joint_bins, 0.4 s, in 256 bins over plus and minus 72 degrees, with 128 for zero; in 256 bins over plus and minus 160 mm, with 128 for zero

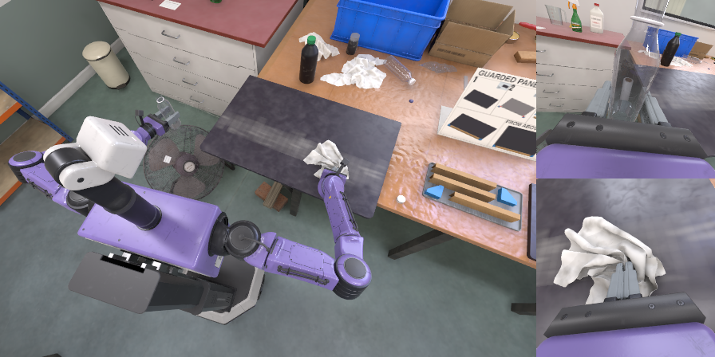R joints 92 98 64 115 30 35 47, 511 -484 855, 74 -10 -67, -14 -99 -1, 3. L joints 85 85 69 124 -50 30 114, 567 284 963, 94 -31 -14, -31 -95 0, 50. Torso joints 719. Base. Camera -50 -372 1823, 42 15 -90, 27 -96 -4

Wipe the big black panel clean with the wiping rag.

124 132 132 108 135 125 131 0 128 128 128 128 129 128 127 119 127 128 128 128
